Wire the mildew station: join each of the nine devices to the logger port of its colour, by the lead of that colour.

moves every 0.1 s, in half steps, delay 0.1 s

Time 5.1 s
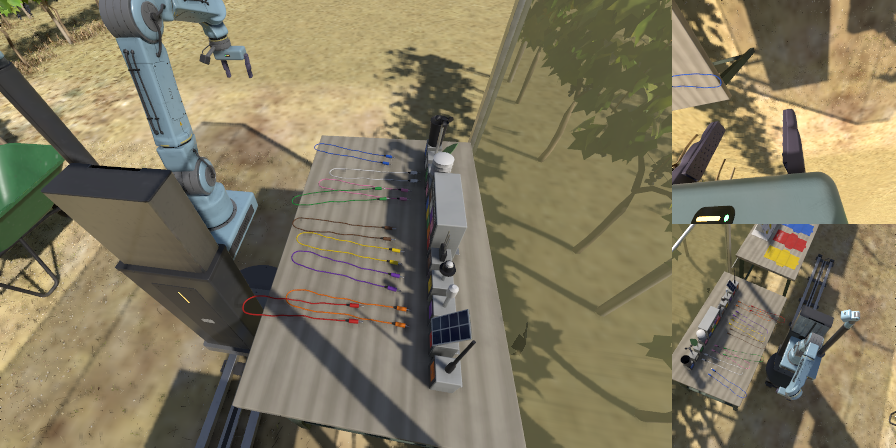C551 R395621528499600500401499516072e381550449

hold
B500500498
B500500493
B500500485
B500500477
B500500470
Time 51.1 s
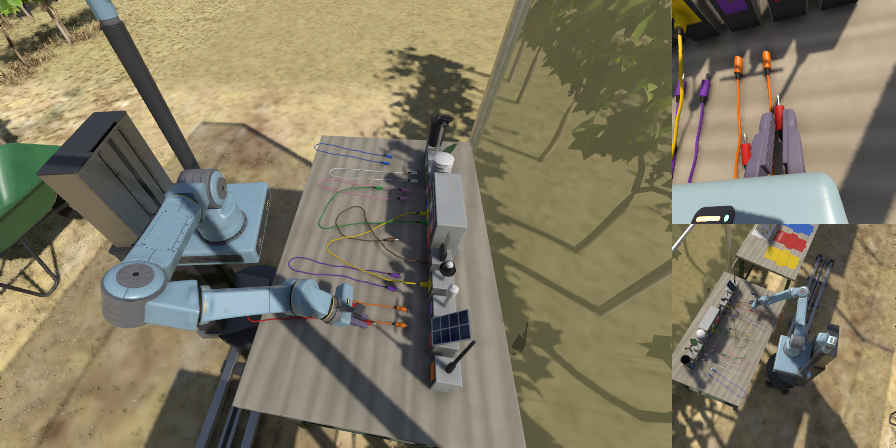C551 R512693323576564491487500401010e400621314

R599490463
R591492466500502498500
R576492473499502496500
R551494480
R524498487
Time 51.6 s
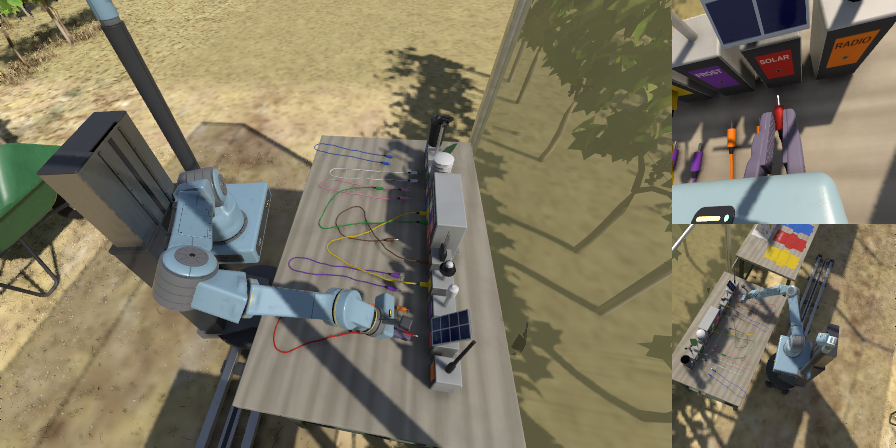C551 R536691315578562489485501401010e424618320

hold
R500500500500502500500
hold
hold
hold
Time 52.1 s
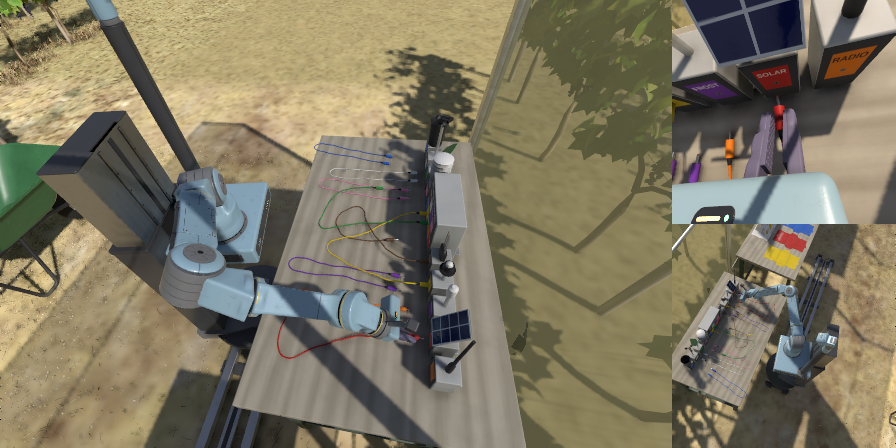C551 R538691314578562488484500401010e427618321

hold
R498502500
hold
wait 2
R508500498500500502500
R517498495
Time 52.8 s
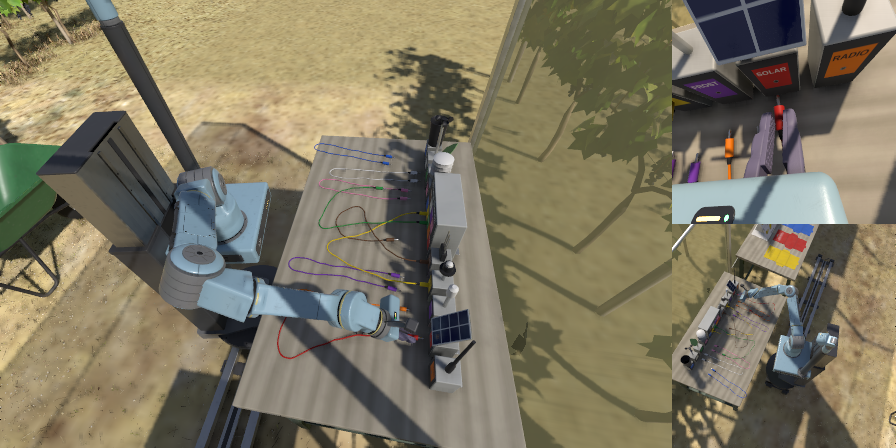C551 R537691314578562488484500401010e427618321

R520496496
R516496497498502500500
R514498497
R514500497
R518500497
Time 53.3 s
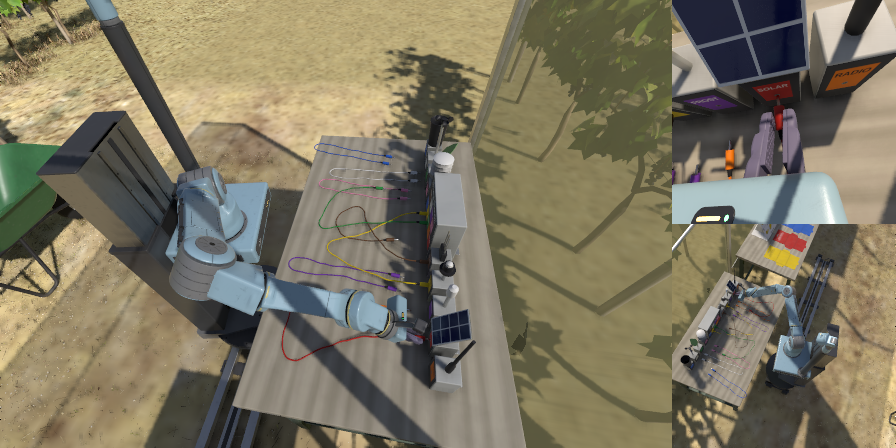C551 R542691313577562487483500401010e432616324

R520500496500500500500
R522500496
R524500495
R520500496
hold
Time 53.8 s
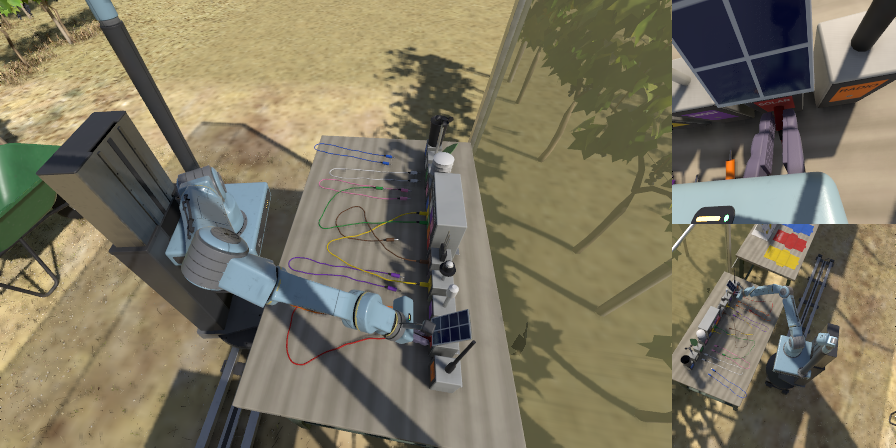C551 R545691312576563488484500401010e438614328

R509498496
R502498498
R498498498
hold
R496498501
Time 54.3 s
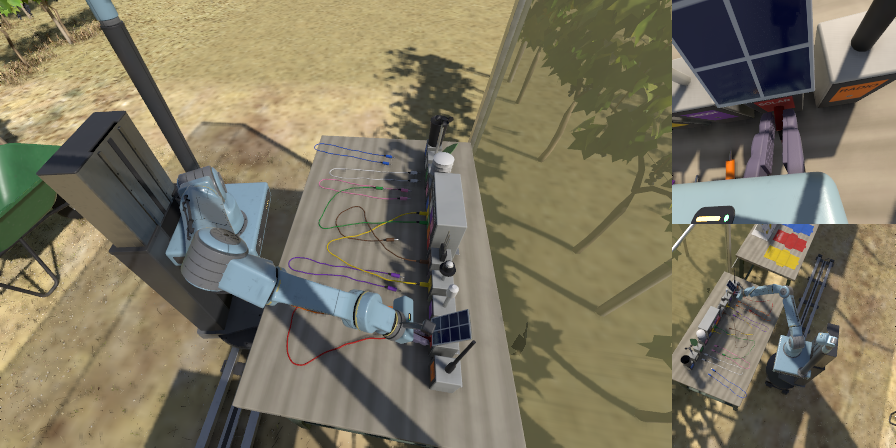C551 R545691312577563487484500401010e437615327

hold
hold
R496498501500500500510
R496498499500500500508
hold
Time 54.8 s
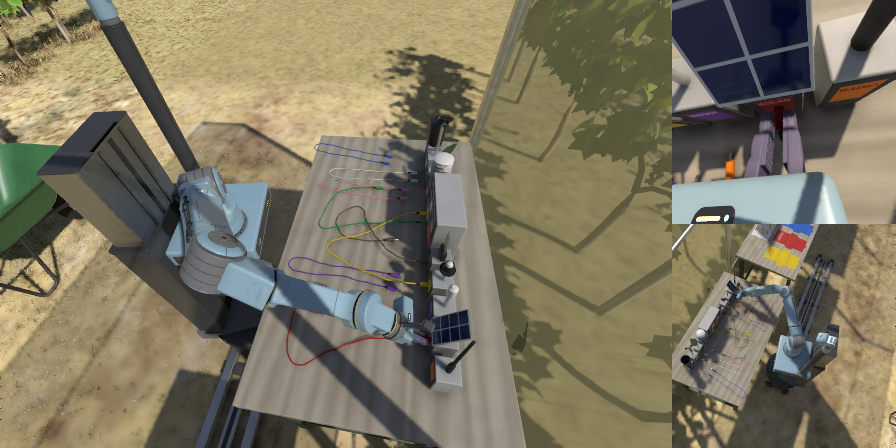C551 R545691312577563487484500401012e436615326

hold
R500502502
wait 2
R500500500
hold
R498498500
R486488501
R468478504
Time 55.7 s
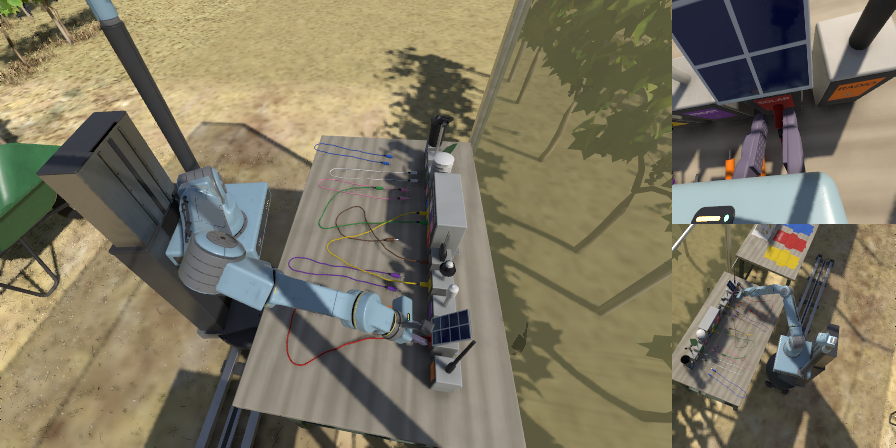C551 R545691312577563487484500401019e436615326

R444474517
R429480534500500502500
R427502545501500504500
R434524551
R449532540500498502500
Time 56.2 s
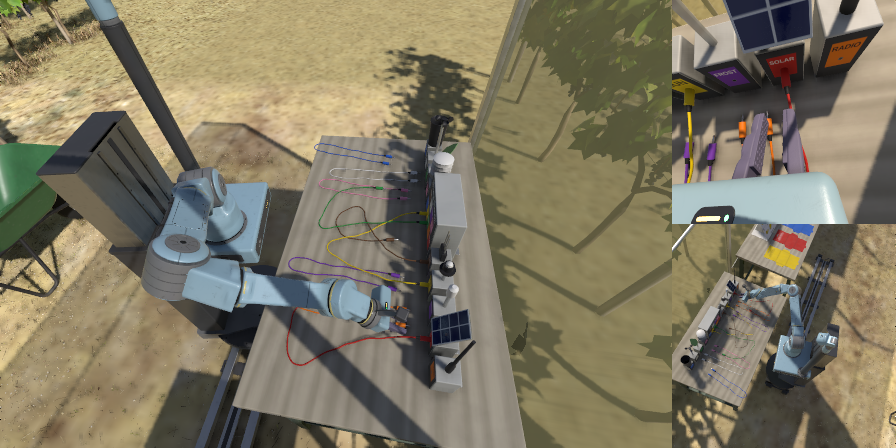C551 R530686319576564487483500401019e420612321

R468528524
R488516512
R496508503
hold
hold
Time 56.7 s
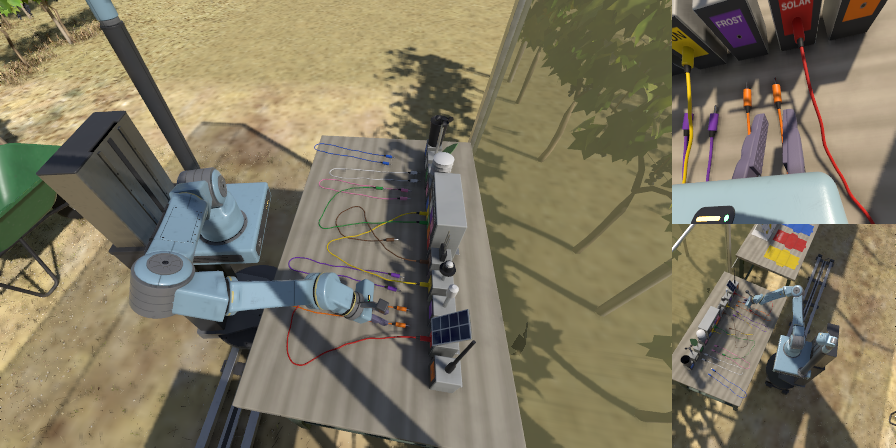C551 R522692325576564488484500401019e414618317

R518512499502502500500
R535524499e533530500
R544532498500502500500e539538501
R540530498500502500500e539534503
R528530499500502500500e529532501
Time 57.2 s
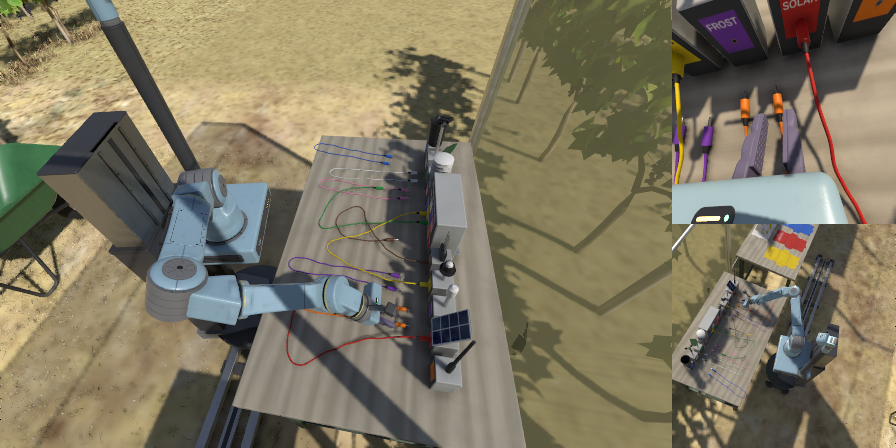C551 R528696325576564487483500401019e419624317

R514526497e514528497
R504514499e504518497
hold
hold
R500502500500500500482
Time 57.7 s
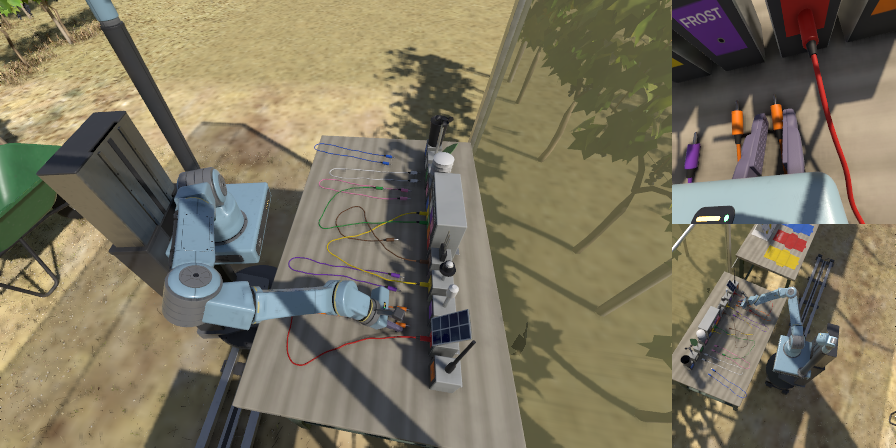C551 R532702325575564487482500402019e423629316

hold
hold
hold
hold
hold
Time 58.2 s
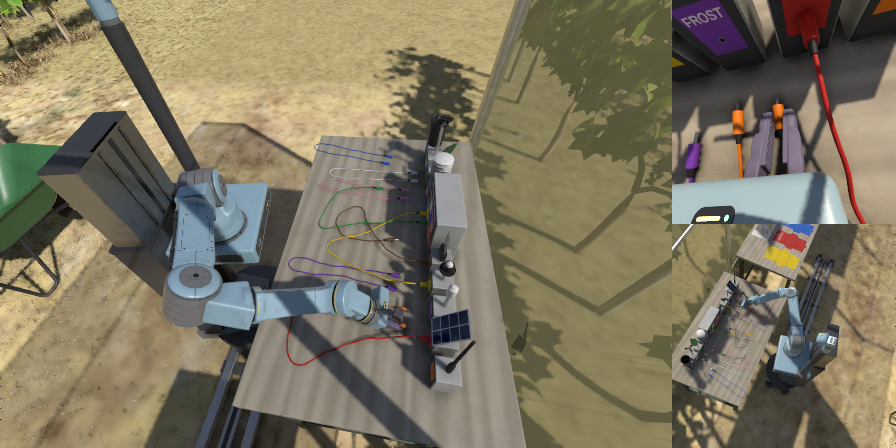C551 R532702325576564487482500402010e423629316

hold
hold
R498478498
R495454497
R495430493
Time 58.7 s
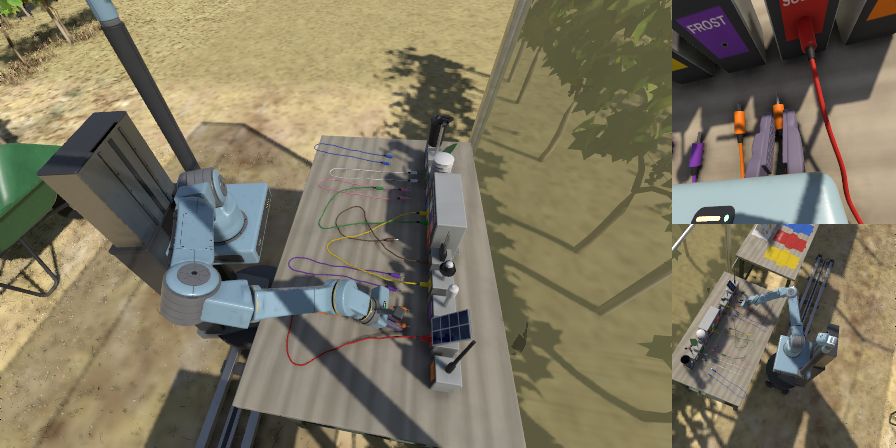C551 R532699324575564487482500402010e423628317

R498426478
R503448442
R511482410500498502500
R513504400
R513512408500498498500
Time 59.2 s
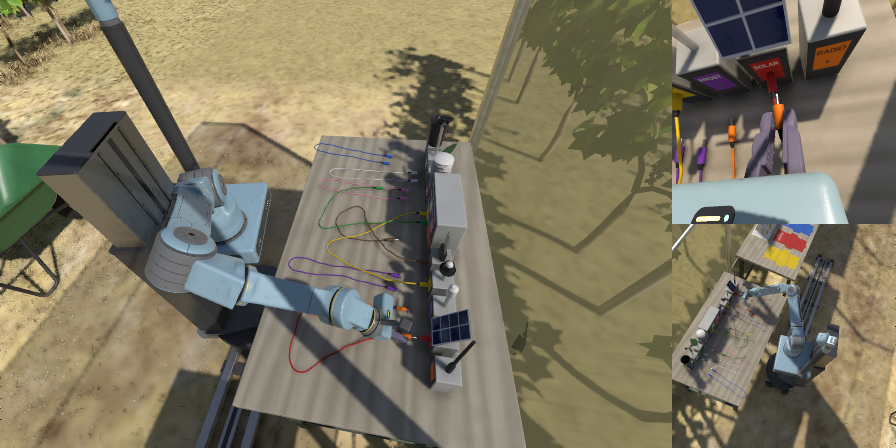C551 R533687310575565487483500401010e425609324

R508522427
R506528448500498500500
R505522473
R502510491
hold
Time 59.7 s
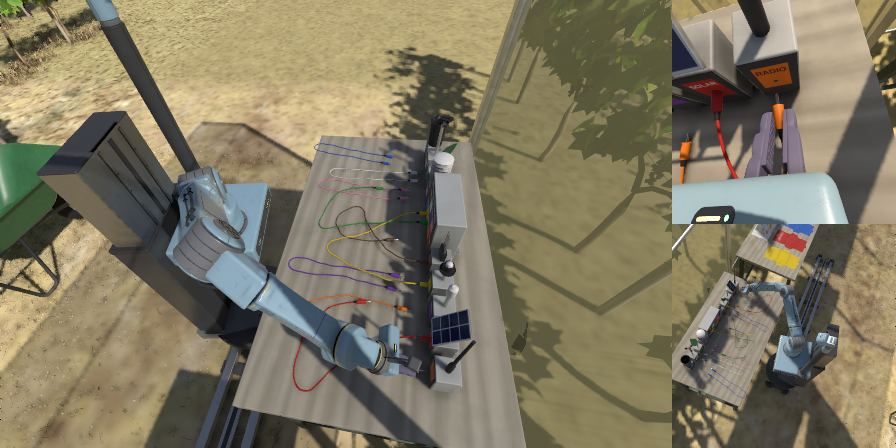C551 R535692295576564488485500401010e436609329

hold
hold
R510500498500502502500
R520500496
R524500497500502500500
R518500497
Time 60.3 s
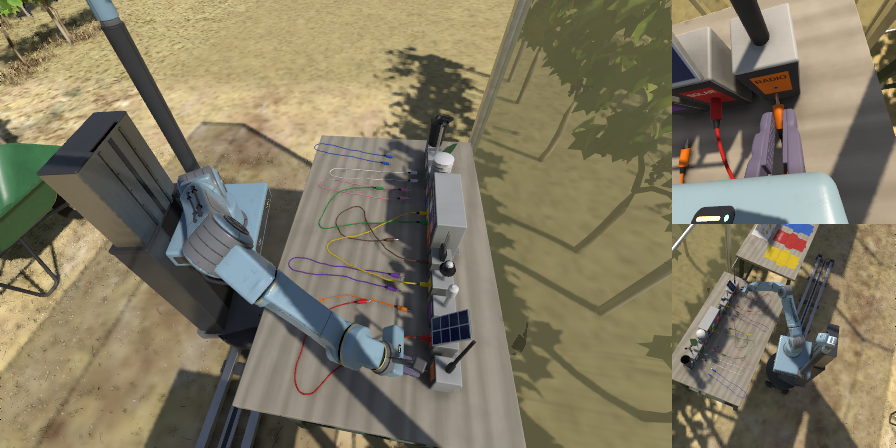C551 R538692295575565488484500401010e440609331

R518500497
R522500498
R526500495
R527500495
R526500495
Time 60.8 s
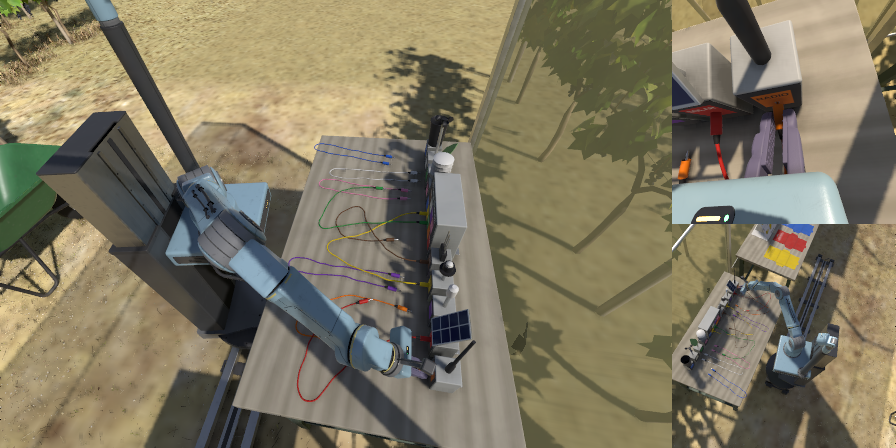C551 R541692294575565488484501401010e446610334

R518500497
R508500498
R502500500
R498500500
R496500501
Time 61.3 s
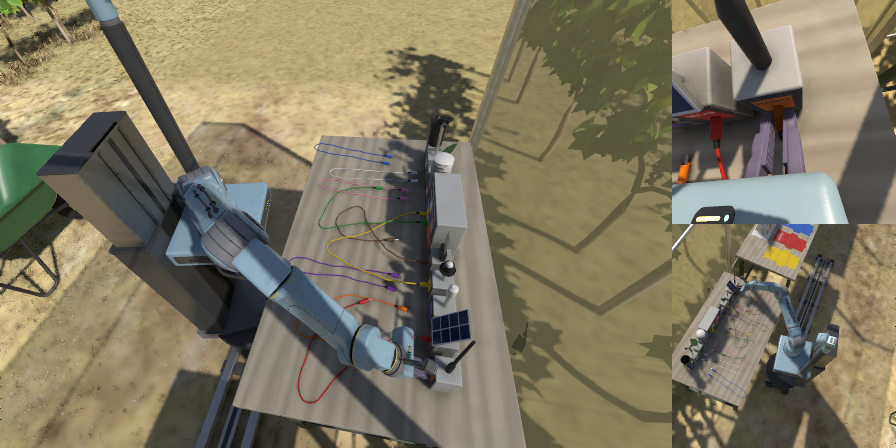C551 R542692294575565487483500401010e447611335

R496500501500500500500
hold
hold
R496500501500500500510
R496500501500500500509
hold
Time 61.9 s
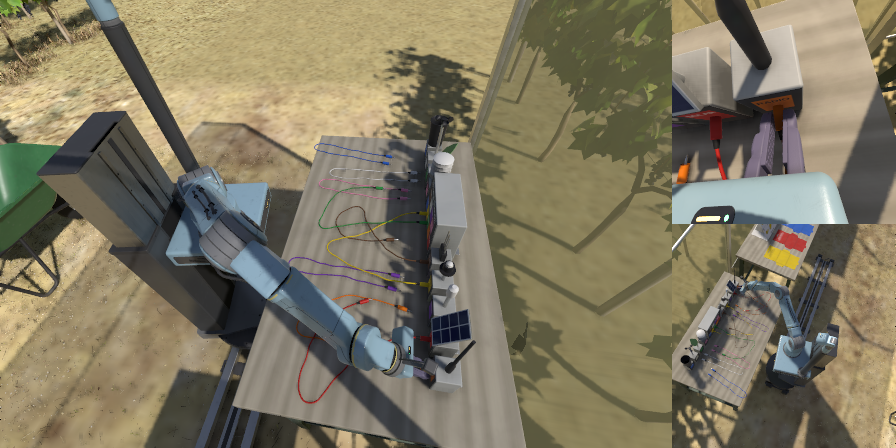C551 R542692294575565487483500402013e446611334

hold
hold
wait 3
R500498502
hold
hold
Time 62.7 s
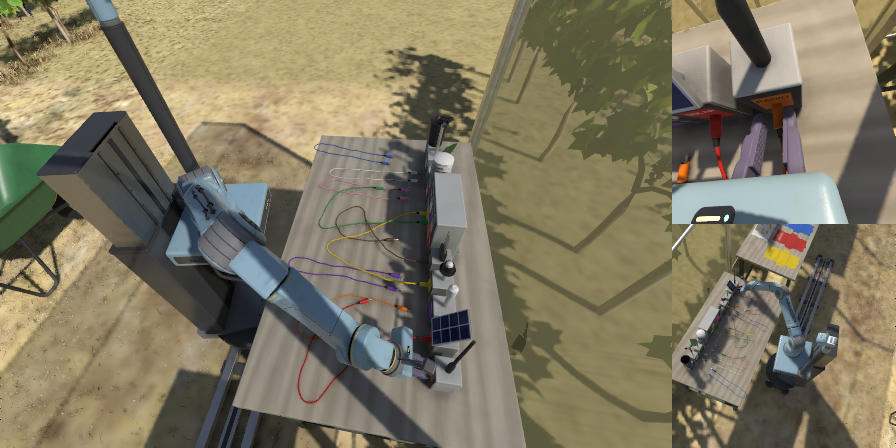C551 R542692294575565487483500402019e445611334

hold
R486488501
R470476502
R446462506
R431458511
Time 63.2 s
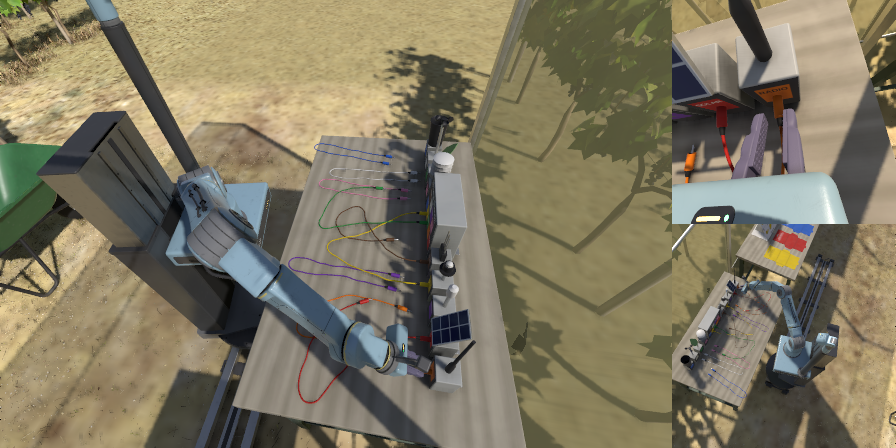C551 R537688294575564487483500401019e442608333

R417458514
R413464515
R413468515
R419468515
R437476512
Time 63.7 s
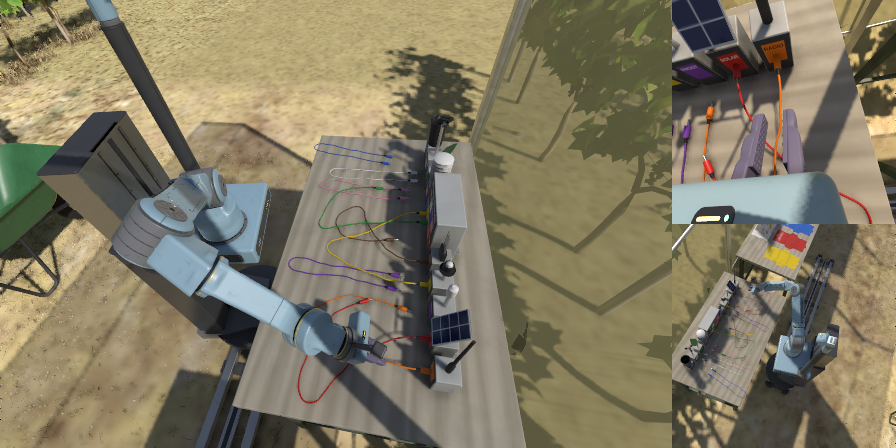C551 R515678298575564487483500402019e418596329

R458484506
R478494502500500502500
hold
hold
hold
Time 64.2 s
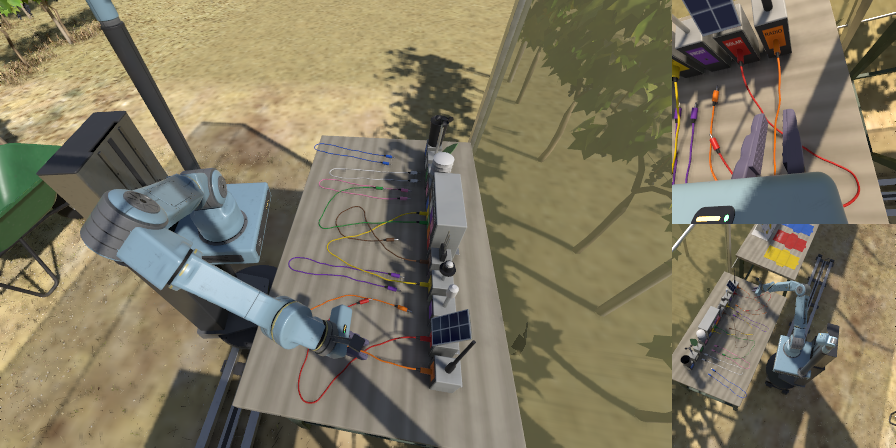C551 R507674300575565487483500401019e408591329

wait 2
R500500502
R502504510
R504510522502500502500
R507516535505500503500
R510518553505498505500
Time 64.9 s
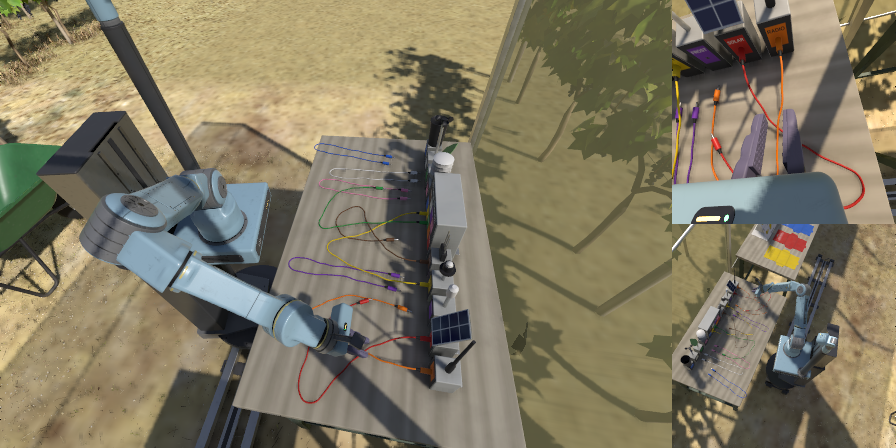C551 R507676302575566487483501402019e407592328

R508518564503500506500e493518487
R506514574503500506500e489522484
R505508580
R503502581502498502500
R501494581e491524485
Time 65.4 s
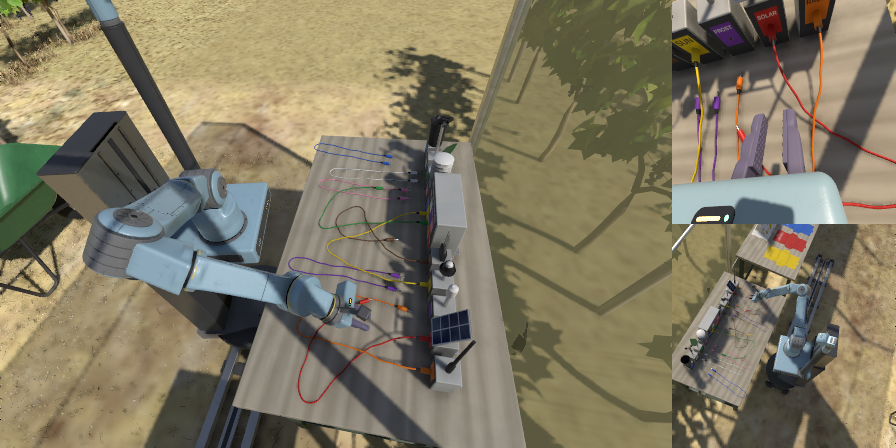C551 R509679320572569490483503402019e405598324

R498484576498498498500e489526484
R495478570e487526484
R493474558497500496500e487524486
R491474551497500493500e488522488
R493474538495500493500e490518490
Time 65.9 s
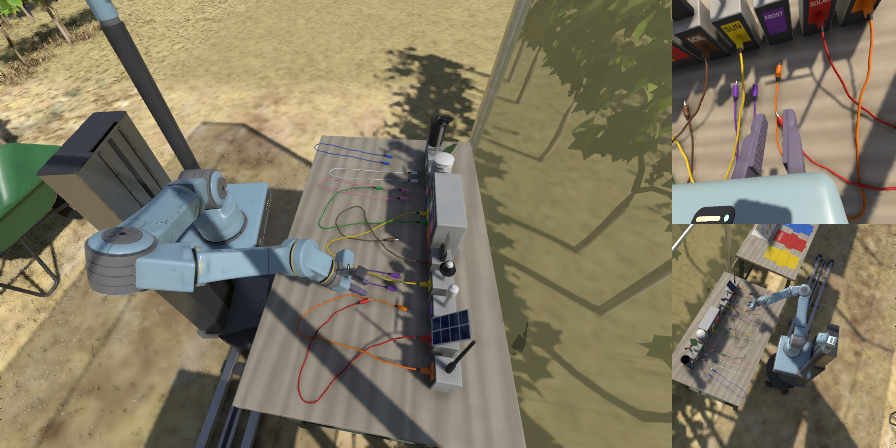C551 R509675339573568490484502401019e402604320

R495478527495500495500e493514493
R495486517e495510495
R496492509500500498500e495506497
hold
hold
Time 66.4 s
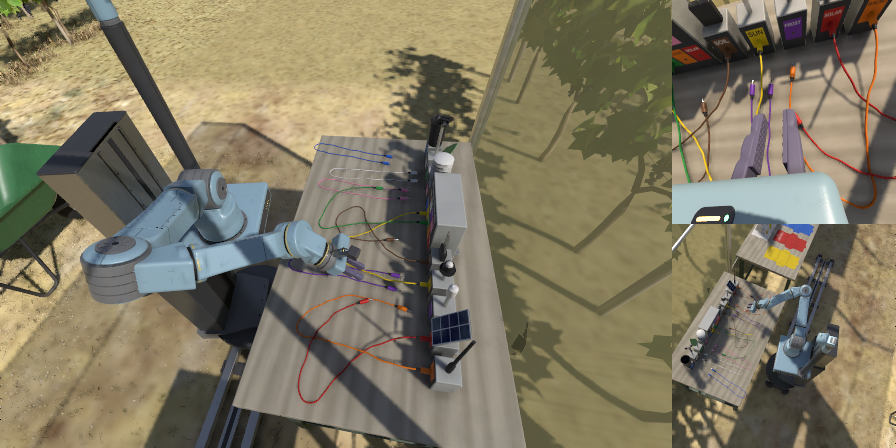C551 R507669346576564488484500401019e400608319

hold
R499512496500494500500
R497526493500486500500
R491542487500480500500
R489552484500474500500
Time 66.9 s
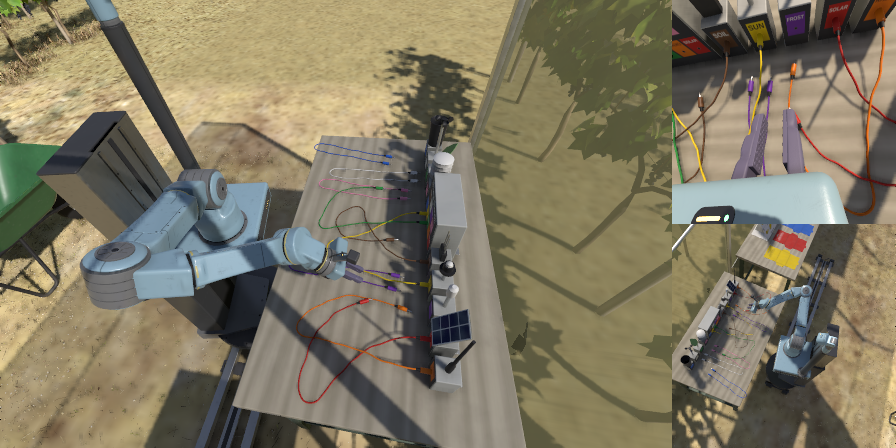C551 R506673345576564493491500400019e398610317

R488560482500470500500
R488560482500468500500
R486562482500468502500
R489556484500470502500
R491542487500476500500
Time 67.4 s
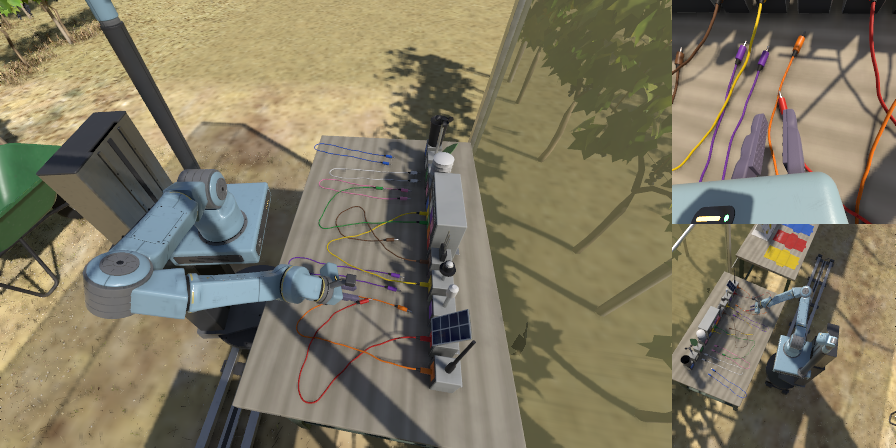C551 R503690341575565515519500402019e396615315

R494528491500484500500
R495514495
R498504500500498500500
R500500500
hold
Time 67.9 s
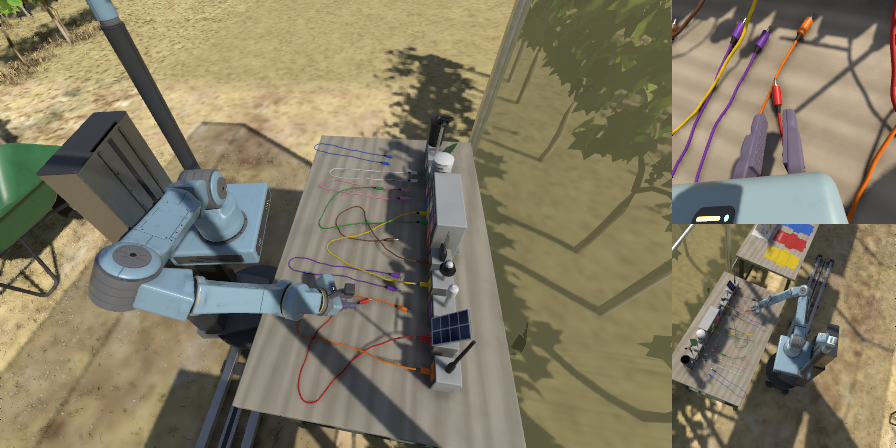C551 R502695339573564522529500404019e400611317

hold
hold
R513506506500502500500
R527512511
R533516514500504500500
R529516511
